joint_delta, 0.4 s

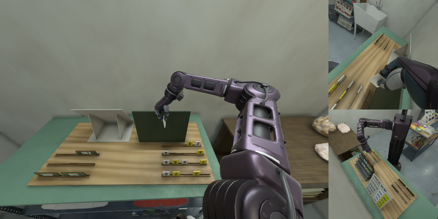R joints 112 73 -111 100 117 -69 -25, 437 -284 310, -25 -2 -97, 62 77 -17, 0, tips 13 32 104, 20 45 106, 5 45 105, -8 35 48, -18 35 43. Torso joints 789. Base. Camera 120 -54 682, 63 -46 -63, -59 -81 0

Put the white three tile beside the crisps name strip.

R530421507326441498748499t501509497i499495498m500496498r500500500l500500500
